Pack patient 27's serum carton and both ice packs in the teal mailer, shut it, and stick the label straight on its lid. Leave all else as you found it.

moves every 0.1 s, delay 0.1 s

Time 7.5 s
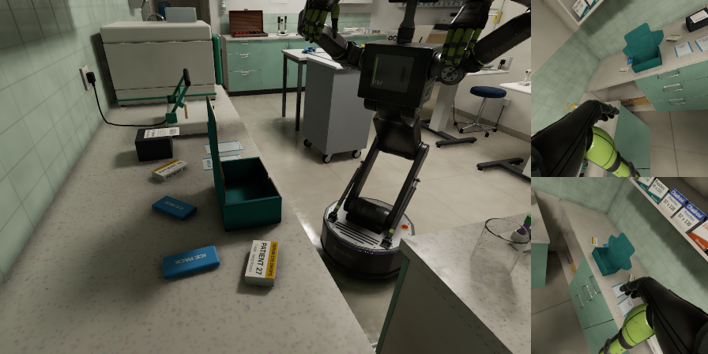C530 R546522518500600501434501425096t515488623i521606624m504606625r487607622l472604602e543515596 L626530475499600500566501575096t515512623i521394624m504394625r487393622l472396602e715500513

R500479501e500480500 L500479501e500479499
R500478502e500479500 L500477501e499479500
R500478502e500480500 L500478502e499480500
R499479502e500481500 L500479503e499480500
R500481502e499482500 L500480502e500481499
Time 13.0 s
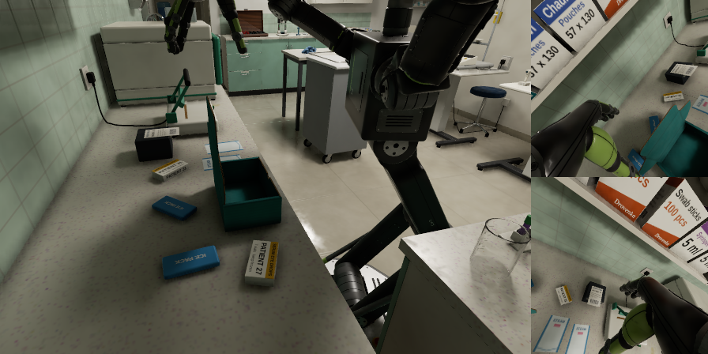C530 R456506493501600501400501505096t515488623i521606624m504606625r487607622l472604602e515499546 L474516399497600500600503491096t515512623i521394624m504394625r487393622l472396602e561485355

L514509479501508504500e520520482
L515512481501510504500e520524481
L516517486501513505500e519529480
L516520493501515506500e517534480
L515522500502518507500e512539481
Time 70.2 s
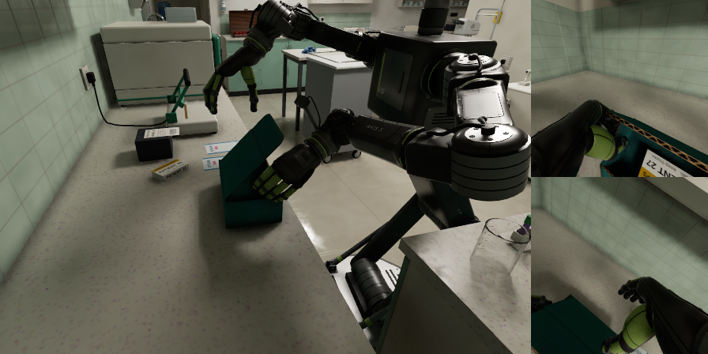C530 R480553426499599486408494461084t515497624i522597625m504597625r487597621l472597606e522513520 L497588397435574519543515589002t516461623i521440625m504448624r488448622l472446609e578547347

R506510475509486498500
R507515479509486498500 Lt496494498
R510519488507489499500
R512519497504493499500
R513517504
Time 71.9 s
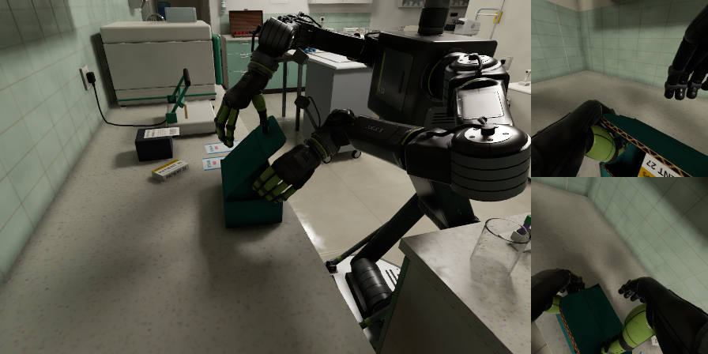C530 R488566417505600503421506440087t515496624i522598625m504598625r487598621l472599605e523519506 L497588397436574519543515589011t515465624i520436625m504444624r488444622l472441609e577547347

R501499501 Lt500508500i500497500m500490501r500491500l500490500
Rt501498500 Lt500502501r500493500
hold
L503498501
L510497500
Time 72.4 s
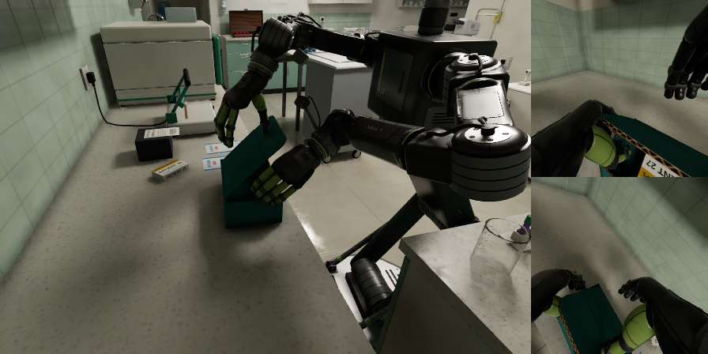C530 R488566417505600503421506440088t515495624i522598625m504598625r487598621l472599605e523519506 L497588397436574519543515589030t515475625i520430625m504431625r488430621l472429610e578547347

L519495498
L523491486
Rt501500500 L520487475500501501500t500501500m500499501l500499500
L511488472498506501500m500499500
L500491475495512501500t499501499i501499500m500498500r500499500l500498500
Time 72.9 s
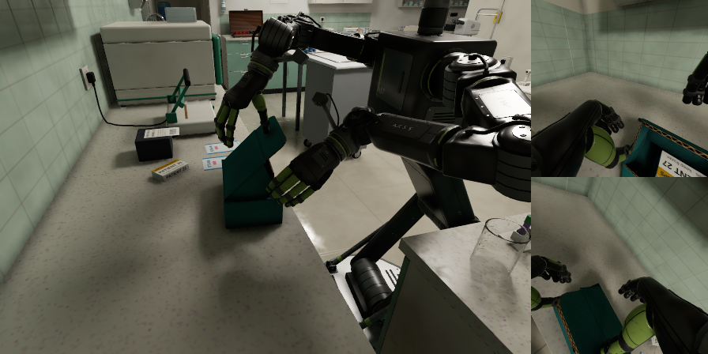C530 R488566417505600503421506440088t515495624i522598625m504598625r487598621l472599605e523519506 L506584389435574520544516588030t516476625i520431625m504431625r488430621l472428610e589544343

L489495481494515502500
R501500502 L482498487493516503500t500502500i500498501r500498500
R505504504500502500500 L479501491493517503500m500499500r500499500
R509509507500503501500 L478502494493517503500m500499500r500499500l500499500
R512511508500503501500 L478502495493517503500m500499500
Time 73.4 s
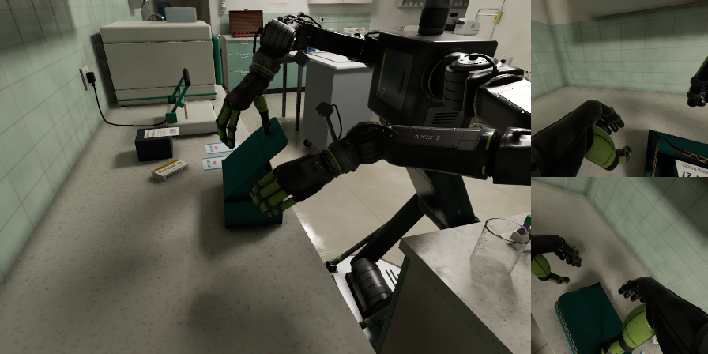C530 R490568417505600503419506441088t516495624i522598625m504598625r487598621l472599605e523519506 L498583381440574529567528569034t515478624i521428626m504429625r488428621l472427610e604541340

R513512508500503500500t499500500e497507506 L477502496493517503500t500501500i500499500m500499500r500499500l500498500
R513512508500503500500e497509506 L477502497493517503500m500499500r500499500
R512513507500503500500t499499500e497511504 L477502499492517503500t500502500i500498500m500498500r500498500
R511514506500503500500e497513501 L477502499492517503500
R510515505t499498500 L476502500493517503500l500499500
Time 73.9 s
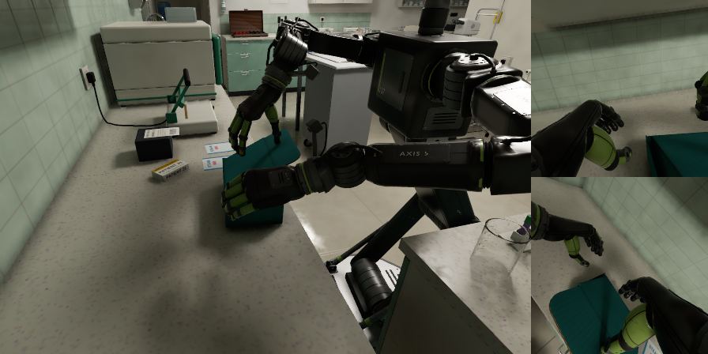C530 R496576421505600503416506446087t516496625i522598625m504598625r487598621l472599605e521523511 L484586378448577537584540536038t515480624i521427626m504427625r488426622l473425610e598541341

R510515504e498513501 L476502501493517503500t500501500m500499500r500499500
R509516503t498499499e498518501 L477502502493517503500t500502500i500499500m500499500r500499500l500498500
R508516503e498518500 L477501503493517503500r500499500
R508516503t499499499 L477500504493516503500i500498500m500499500r500498500
R507517502 L478500506492516503500m500499500r500499500
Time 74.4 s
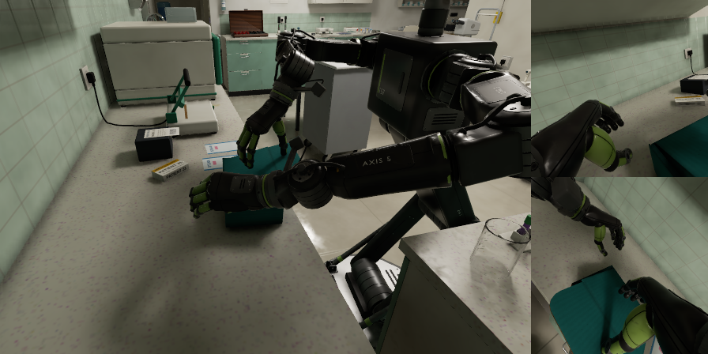C530 R500584422505600503416506447087t514496624i522598625m504598625r487598621l472599605e520530512 L472588379456579543588547505041t515481624i521426626m504425625r488425622l473423610e585536344

R507518502 L479502508492517503500t500501500m500498500r500499500l500498500
R507516502 L480501511493517503500r500499500e465501518
R506514502t501499500 L481501514493517503500t500502500i500499500r500498500
R504508502 L483501517493516502500m500499500
Rt501500500 L486500520492516502500t500502500i500498500m500499500l500499500
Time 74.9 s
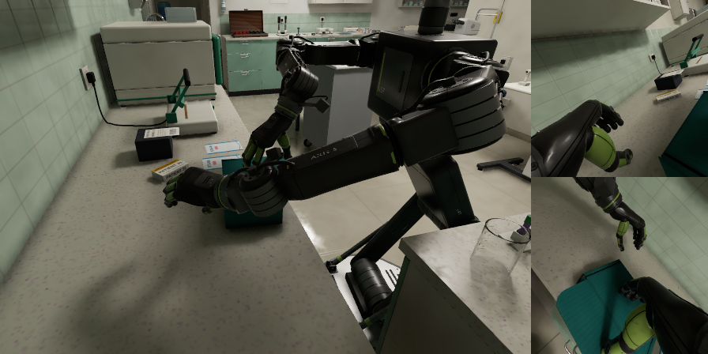C530 R503592422504600503416505446089t514494624i522598625m504599625r487598621l472599605e519535512 L461589384466583544582549470044t515483624i521424626m504423625r488423622l473421610e566532353

L490499522492517503500
L494499523493517503500m500499500r500499500l500498500
L498499525493517503500t500501500m500499500
Rt500501501m500498501 L502499525493517503500t500502500i500499500m500498500r500498500e485507516
Rm500497501 L505498524493516503500
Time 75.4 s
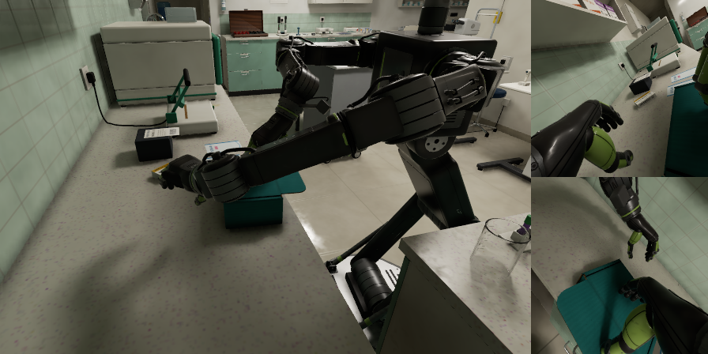C530 R503592422504600502416504446089t515495624i522598625m504600625r487598621l472599605e519535512 L457590396476588541564547439048t515484624i521422626m504422625r487421621l473419610e553534364

L507499524493516502500
L508499524492517503500
Rm501497501 L509500524492517503500
L511502522493517502500
Rm501496501 L512506521493517502500
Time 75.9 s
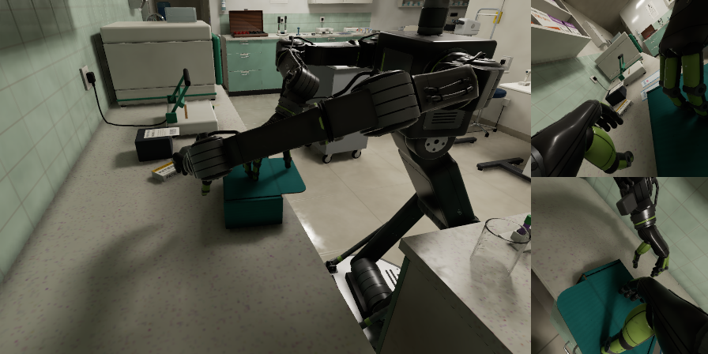C530 R503592422503600502416504446088t515496625i522598625m504599625r487598621l472599605e519535512 L461591408483592535539539416050t515486624i521422626m504420625r487420621l473419610e547534371

L510514515494513502500
L508521509496509501500
L507523505498505501500
L506519502
L504511501500500500500
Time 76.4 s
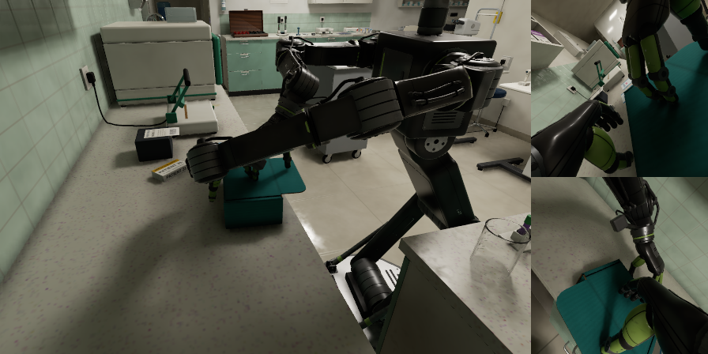C530 R503592422503600502416504447087t515496625i522598625m504599625r487598621l472599605e519535512 L465601414487594531522533408050t515486624i521421626m504420625r487420621l473419610e543537376

Rm500496501
hold
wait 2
R503504501498500503500t500498499i499502500m501497500r500502500l500501499 L505499502
R505507501495501508500t500495499i499503500m501500501r500505500l500503498 L507499503500501500500
R507509501493501511500i500504500m501502501 L508498503500502500500
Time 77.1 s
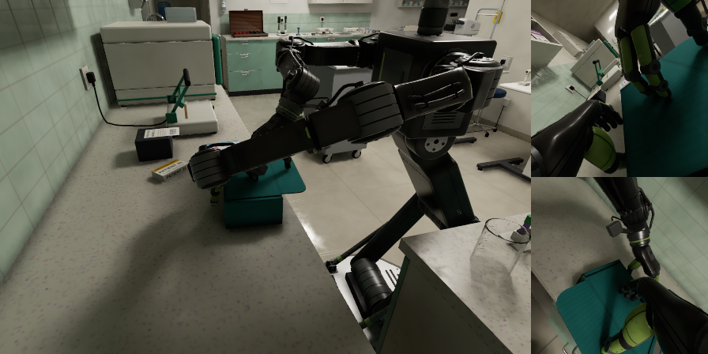C530 R503593422499600500415499447089t515495624i521600625m504598625r487600621l472598606e519536513 L466603414487594531522533408050t515486624i521421626m504420625r487420621l473419610e544538375

R508510500492501513500t501495499i500504500m501505501r500505500l500505497 L508498503
R508511501491501513500t502495499m501505501e500512502 L505498502500501500500
R507512501491501513500t503494499i500502500m501506500r500503500l499506497e500512502
R505513502491501514500m501504499 L501499501
R505513503491500515500t503498499m500503499
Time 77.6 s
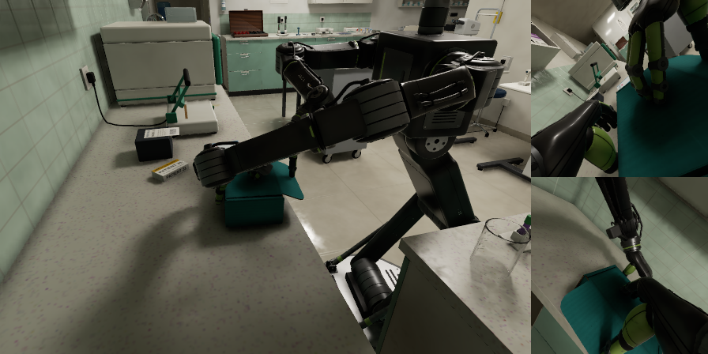C530 R505596422477596486417473450096t514488623i521603625m504605626r487606621l473600604e519540514 L469602414488594531520533408050t515486624i521421626m504420625r487420621l473419610e545538374

R504513504491500516500
R502514504491500515500i500501500
R496510502492500513500t501502501
R490503501494500510500t501503501m500498501e501508501
R484499500t500504501i500498500m500497500e500499500 Lt501500500i501499499
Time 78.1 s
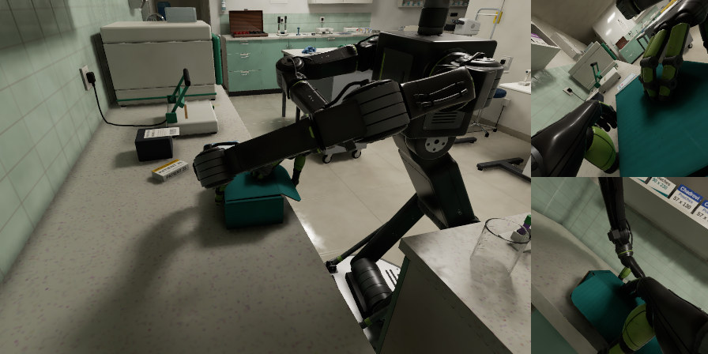C530 R506602422453584472429445457096t518484621i521607624m504609625r487607621l472604602e520551515 L469603414488594531520533408050t514486624i520421626m504420625r487420621l473419610e545538374

R481494499498500502500t497507502i500499500e499496503
R481490500499501501500t495508502e498493505
R483488501501501500500t494509503i500499501m499498501
R489491501t495510502i500497501m499497501 Lt503500500i502497500
Rt495509502
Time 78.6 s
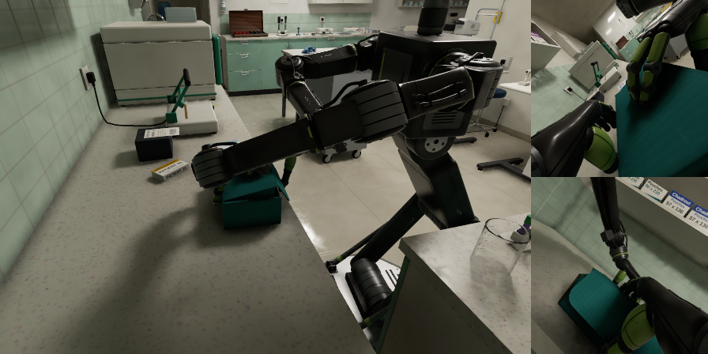C530 R498599421449581469431441458096t517487622i521608623m504607625r487607621l472604602e519548516 L468603414488594531520533408050t514486624i520422625m504420625r487420621l473419610e545538374

Rt496506501i500497501
Rt496504500i500497501 Li502498501
Rt496503500
Ri500496501m500498501
Ri500495501
R498497502501500498500t497503501i500494502m500497501
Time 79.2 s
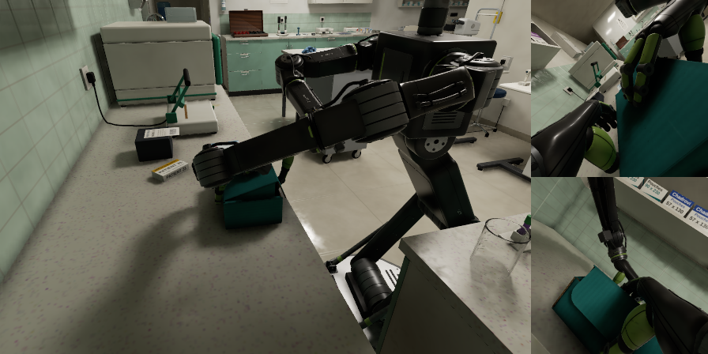C530 R497598421449581469431441458096t515491623i521606624m504606625r487607621l472604602e519548516 L468603414488594531520533408050t516485624i521420626m504420625r487420621l473419610e545538374

R497491501503500495500i500492502 Lt500501500i501500500
R496485501505500493500t498505501i499489503m500496500r500498500l500499501
R496482500506500492500i499489503
R498482500505500492500t498508502i500486504m500497499r500496500l500497502e499479498 Li501501500
R499483501504500493500m500499500 Lt499500500
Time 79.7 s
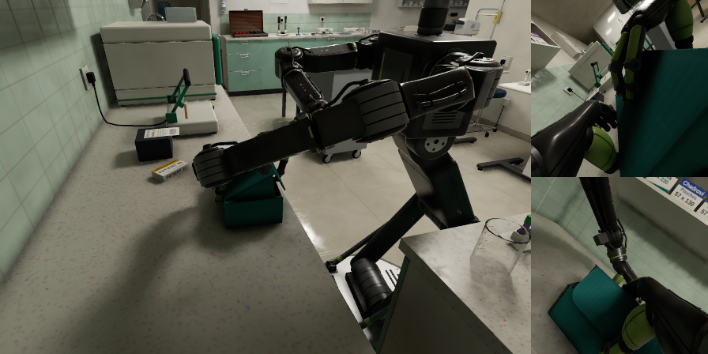C530 R496593420458587475425451455095t514491623i520601625m504602626r487605621l472603603e519542516 L468603414488594531520533408051t516486624i521420626m504420625r487420621l473419610e545538374

R500485501504500494500t500508503i500495502m500501500r500493500l500496502
R499489501503500495500t502513503i500499500m501500500r500494500l501495502 L502499501i500501499
R498492501503499496500t502515502m500499500
R496495501502499497500t501512501
R494498501501500498500t500507501i500497501
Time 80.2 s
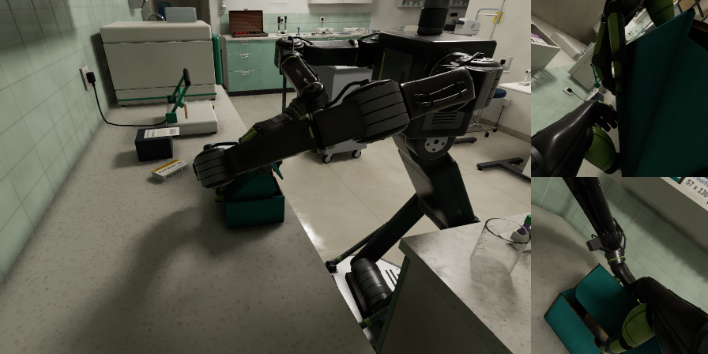C530 R496587421467592480421461452087t515498625i520599626m504601626r487597621l473597606e518535516 L469603414488594531520533408050t515486624i522422625m504420625r487420621l473419610e545538374

R493500501501500498500t499506501i500495501m500499500
R492501501501500498500t499508501 Li500499501
Rt499509501i500495501m500499500
Rt499509501i500495501m500498500r500499500
R500500502i500494500
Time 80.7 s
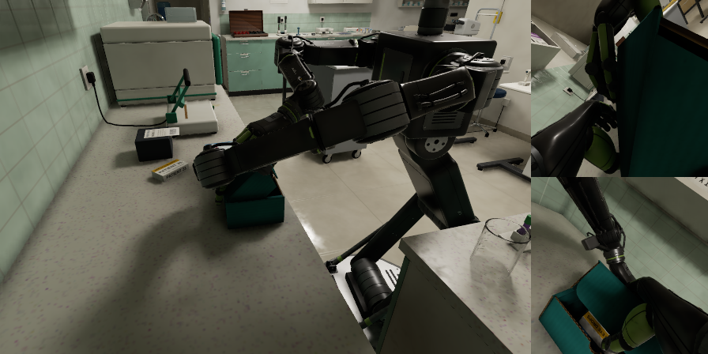C530 R493588420469593481420464452082t515501625i521598626m504600626r487597621l473597606e518535517 L469603414488594531520533408051t515486624i521420626m504420625r487420621l473419610e545538374

Ri500494501l500500501
Rt499506500i500493501m500499500r500499500
Rl500499501
R500500502501500499500m500499500r500499500
R499502501504499495500t498506500i500492501m500498500r500498500
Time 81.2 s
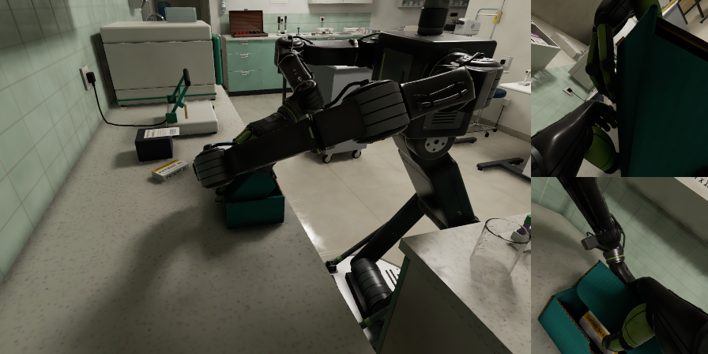C530 R493588420469593481420464452079t515504625i521597626m504598626r487596621l472596606e518535517 L469603414488594531520533408051t515486624i521420626m504420625r487420621l473419610e545538374

R497504501507498491500l500499501e501492496 Li500501500
R496506501508497487500e501492495
R497508500509497485500t497507500i501491501e502493491 Li501501499
R499510500510497484500
R502512500510498485500
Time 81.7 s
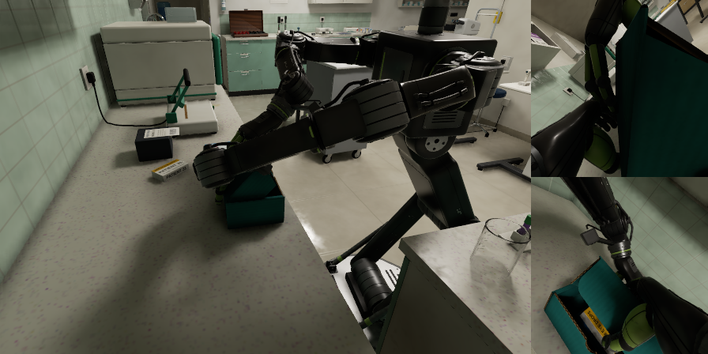C530 R491589420486599491417484447082t516504625i520604624m504600625r487594621l472595607e519531515 L469603415488594531520533408050t515486624i521422625m504420625r487420621l473419610e545538374

R506510501508498488500
R506507501506499491500t498502500i501492502m501499501e501510493 L500497499
R508508502505499493500e500514494 L498491495i500499501
R511509502504499494500t499502500i501495501m501498500e500513494 L496485489
R512508501504498494500t500502500i500497500m500498500e501510496 L497480485499499500500
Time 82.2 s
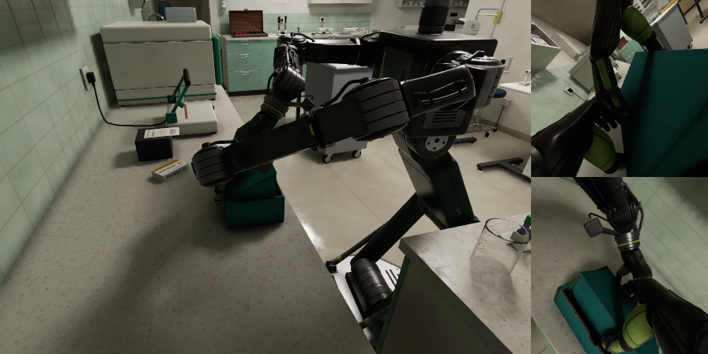C530 R493590421499600500416499446086t515502625i521603624m503603625r487594621l472595607e519533511 L468599412488594531520533408051t515486624i522421626m504420625r487420621l473419610e544537374

R513507501504498493500t500499500i500501500m500499500r500503500l500503499e501511495 L502480483497497499500t500499500i499501500r500502500l500502500
R513505500504499493500m501499501r500504500e501512494 L507482485497496498500t500494500i499503500m500502500
R512505500504499493500m502496501r500502500e501509493 L511483487497496497500t500495500i500505500m500505500r500505500l500503500e511486488
R510506501504499493500t499500501i500500501m501498502r500503500l500502499e502506493 L515484487495495497500t500496500m500505500l500503500e515485483
R509507502505499493500m502497502 L518482485494494496500t500497500m500501500r500506500l500505500e521484480
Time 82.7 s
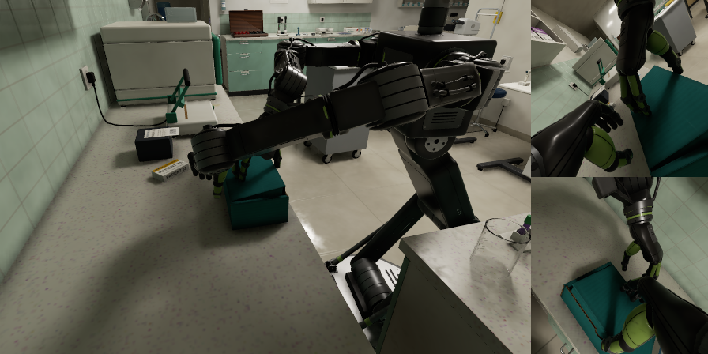C530 R497592421506600504416507446092t516500625i520606624m502609623r487597621l472598606e520536510 L470591404489596526526528408043t515481624i521424626m504424625r487424622l473421610e548530369

R508506502503499494500m502494502 L519480484494493496500t499500500i500502500m500501500r500501500l500500499e521484481
Ri500498501m503491503 L518481484494493496500t500496500i500505500m500505500r500504500l500503500e520486484
Rm503489503 L516483487495494496500t500496500r500503500l500504500e517488488
Ri500498500m503488503 L512487491496496497500t500499500i500501500m500501500e512493492
Rm503487503 L507493496t500495499i500504499m500501499
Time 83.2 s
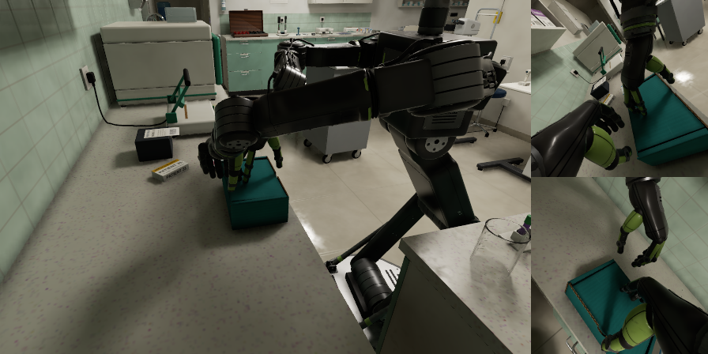C530 R498592421509599506417511446093t515500625i520604625m502611624r487599621l472599605e520536509 L479582395494599514539516409033t515477624i521430626m504429625r488429622l473427609e560522359

Rm503487503 Lt500499500i500502500m500501500
R505505501502499497500m503486503 Lt500495499i500504499m500502499
R505505501m502486503 Lt501492498i500504499m500503499
Rm502486502 Lt500501500i500499500m500501500
R505503501m502486502 Li500497501m500500501
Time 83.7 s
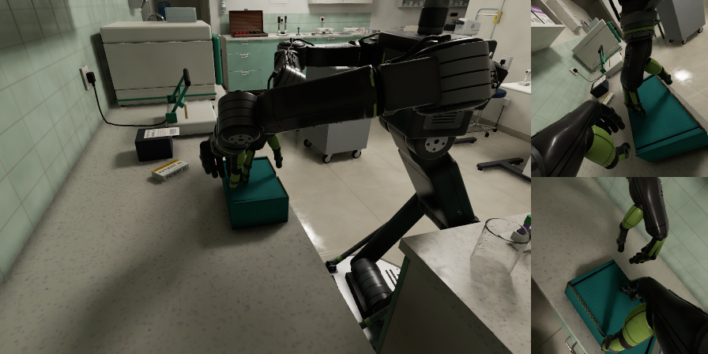C530 R498592421509599507417511445090t515500625i520604624m504607624r487599621l472599605e520536509 L480582394495599513540514409023t516471623i521434625m504431624r488430621l473428609e562521358

R505494502
R502485505500500498500t500496499i501494501m500490501r500499500l500499500
R494477512497501503500t500501500i501493502m499502500 L501498501499499500500
R487478521495501506500t500507500i500491501m499503499r500496500l500498501
R481486529494502508500t500499499i500498500m499501499
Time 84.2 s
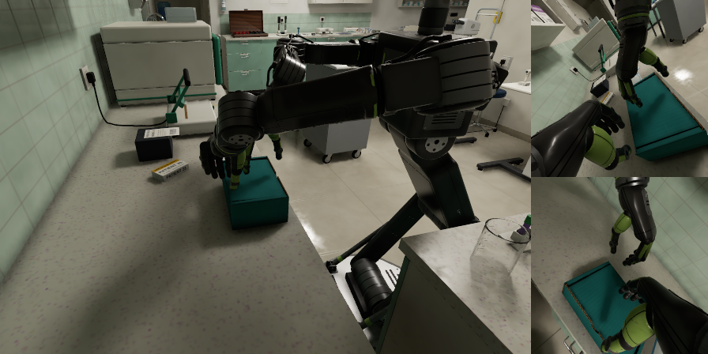C530 R495585425506600503416507446081t515501625i521596626m504597626r487598621l473595607e519533515 L480582394495599513540514410030t515476624i521431626m504431625r488430621l473428609e562520358

R478496532493502508500t500499500i500499500m500497499r500495500l499499501
R477502533493502508500t500499499i500497500m500495500e498505538
R477503533494502509500t500503500i500498500m500500501r500496500l500497501
R477503533494502509500t500498499i500500499m500498500r500498500l500497501
R478505533493502508500t500503500i500496500m500495500r500495500l500495501 L502499501
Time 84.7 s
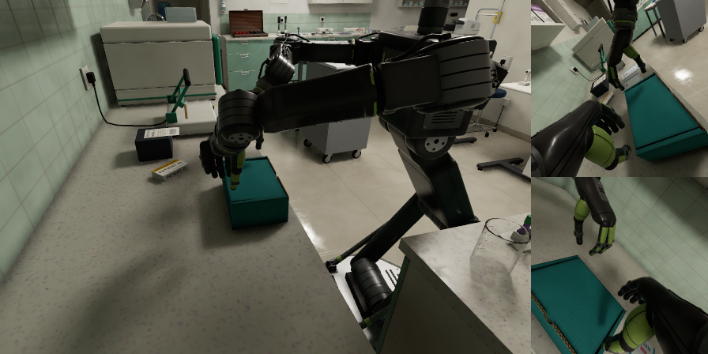C530 R483585441491599492415488449076t515502625i521593626m504594626r487592621l472593608e518535532 L480582394495599512540514410030t515476624i521431626m504431625r488430621l473428609e562520358

R478505534493502508500t500504500m500496500r500495500l500496501
R478505534493502509500t500510500i500494500m500495500r500495500l500495501
R478504534493502509500t500504500i500496500m500495500r500495500e509512531
R479504534493502509500t500504500i500496500m500495500r500495500l500495500e511512531
R479504534493502509500t500504500i500495500m500495500r500495500e512513529
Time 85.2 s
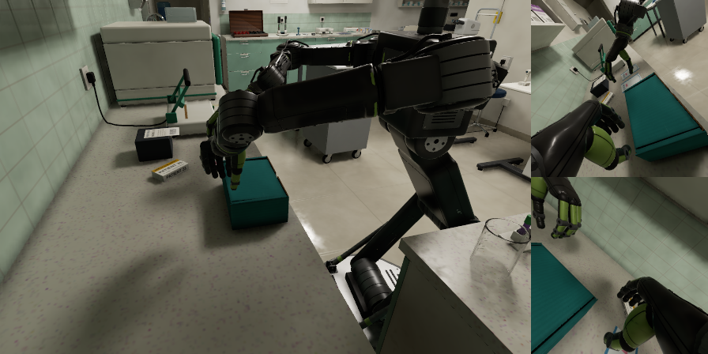C530 R468588460473594479417466456063t515508625i521586625m504586625r487584621l472585609e523543555 L480582394495599512540514410030t515476624i521431626m504431625r488430621l473428609e562520358

R479504534493502509500t500509500i500490500m500495500r500495500l500496500
R479503534494502509500t500504500i500495500m500495500r500495500l500496500
R478503534493503508500t500504500i500495500m500495500r500495500l500495500
R478503534493503508500t500503500i500495500m500495500r500495500l500496500
R478503535493502509500t500504500m500495500r500495500l500495500
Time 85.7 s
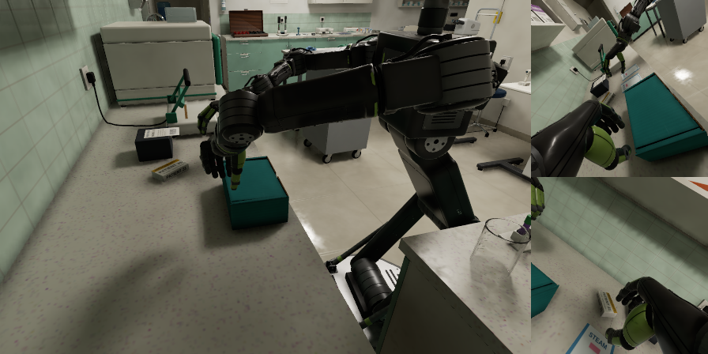C530 R457590476459586470421450464048t515515625i521578625m504579625r487577621l472578609e529550567 L480582394495599512540514410030t515476624i521431626m504431625r488430621l473428609e562521358

R479502534493502509500t500504500i500495500m500495500r500495500l500496500
R478502534493502509500t500504500i500495500m500495500r500495500l500495500
R477502534493502509500t500505500i500495500m500495500r500496500l500496500
R476503533493502510500t500505500i500496500m500495500
R472504532493503510500t500505500
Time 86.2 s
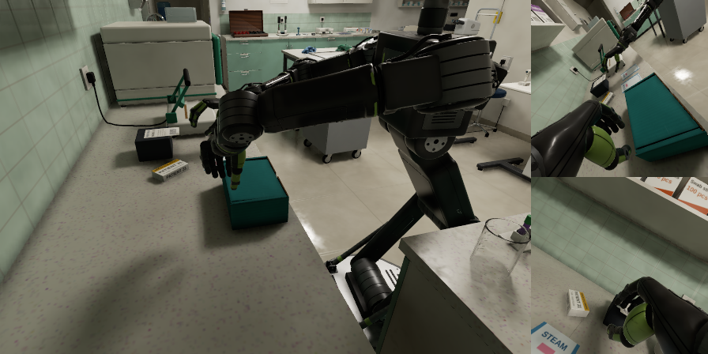C530 R443591494444574461430433474034t515521625i521570625m504571625r487569621l472571609e538562575 L480582394495599512540514410030t515476624i521431626m504431625r488430621l473428609e562521358

R471507528493503509500t500504499i500497499
R475508518494502508500t500502500i501500500
R483508509496502505500i500501500
R493504503
R499499500
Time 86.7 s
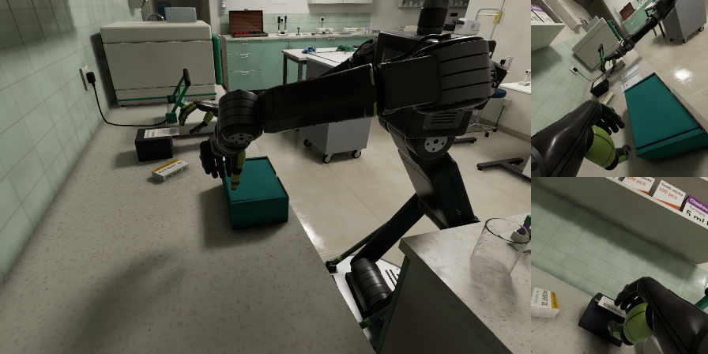C530 R430595504434562457439423483028t515525625i521568625m504568625r487569621l472571609e543581566 L480582394495599512540513409030t515476624i521431626m504431625r488430621l473428609e562521358

hold
hold
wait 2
R501498499
hold
hold
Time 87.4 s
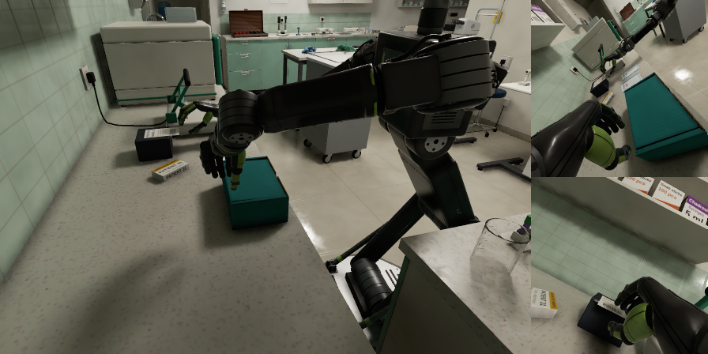C530 R430594504434562457439423483028t515525625i521569625m504568625r487569621l472571609e542581565 L480582394495599512540514410030t515476624i521431626m504431625r488430621l473428609e562521358

hold
R495500497i500499500
R488501494t500501500m500499500r500499500
R484502493
R483501493r500497500l500497500
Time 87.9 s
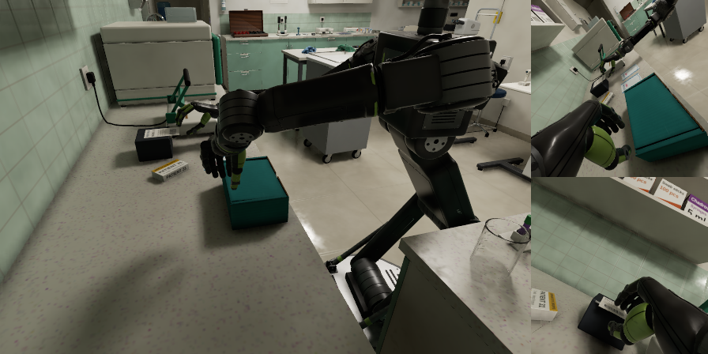C530 R427595502434561457439423483027t515526625i521568625m504568625r487569621l472571609e540581562 L481582394495599512540513409030t515476624i521431626m504431625r488430621l473428609e562521358

R487498494t500505499i500498500m500499500
R492495497t500502500m500498500
R497495500t500505499i500498500
Rt500499500i501500500m499500500
Ri500499500m500499500
